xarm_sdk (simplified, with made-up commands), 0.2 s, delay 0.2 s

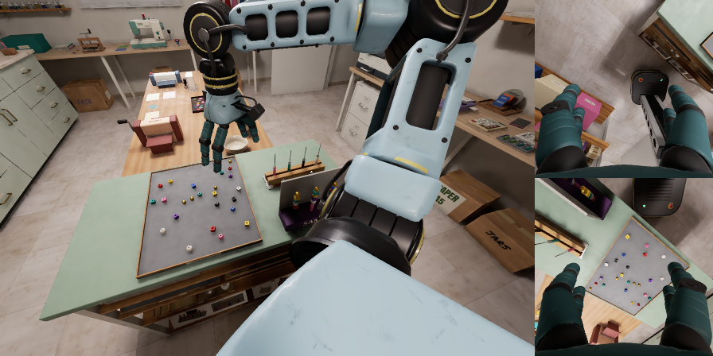R 376 -312 302, 0 0 -100, 0 100 0, 112, tips 19 -66 131, 19 66 131, -19 66 131, -19 -66 131. L 403 318 314, 0 0 -100, 0 -100 0, 112, tips 19 66 131, 19 -66 131, -19 -66 131, -19 66 131. Base. Head -54 46. Camera 101 -67 575, 40 -57 -72, -81 -58 0
right.set_servo_cartesian([376.4, -311.6, 302.2, 179.9, -0.2, 180.0])
right.set_gripper_position(850)
right.move_thumb(18.6, -65.8, 131.2)
right.move_index(18.6, 65.7, 131.2)
right.move_middle(-18.6, 65.7, 131.2)
right.move_ring(-18.6, -65.7, 131.2)
left.set_servo_cartesian([403.4, 318.4, 313.9, -179.9, 0.2, 0.0])
left.set_gripper_position(850)
left.move_thumb(18.6, 66.1, 131.0)
left.move_index(18.6, -66.0, 131.1)
left.move_middle(-18.6, -66.1, 131.1)
left.move_ring(-18.6, 66.1, 131.0)
base.move(0.0, 0.0, 0.0)
head.move(-54.4, 45.9)

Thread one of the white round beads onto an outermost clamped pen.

right.set_servo_cartesian([375.6, -311.4, 302.6, 179.9, 0.0, 180.0])
left.set_servo_cartesian([402.5, 318.6, 314.3, -180.0, 0.1, 0.0])
base.move(23.8, -17.3, 6.2)
